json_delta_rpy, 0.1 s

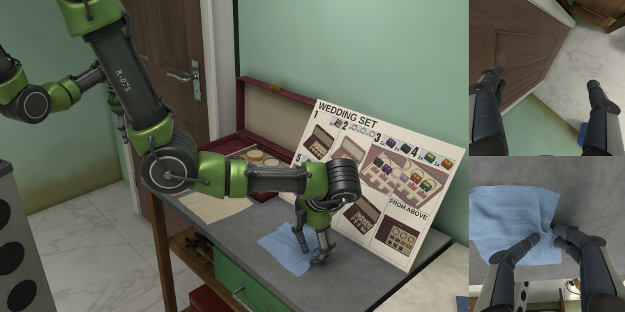R 347 -528 818, -1 -2 -100, -35 -94 2, 21, tips 0 -20 146, 12 19 146, -12 18 146. L 596 221 905, 48 0 -88, -88 0 -48, 126, tips 0 75 145, 12 -74 147, -12 -74 147. Camera -424 -798 1514, 75 46 -47, 51 -86 -4

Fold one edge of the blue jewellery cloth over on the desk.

{"right": {"grip": 0.09, "thumb": {"thumb_x": 0.0, "thumb_y": 1.6, "thumb_z": 0.0}, "index": {"index_x": 0.0, "index_y": -1.2, "index_z": 0.0}, "middle": {"middle_x": 0.0, "middle_y": -1.6, "middle_z": 0.0}}}
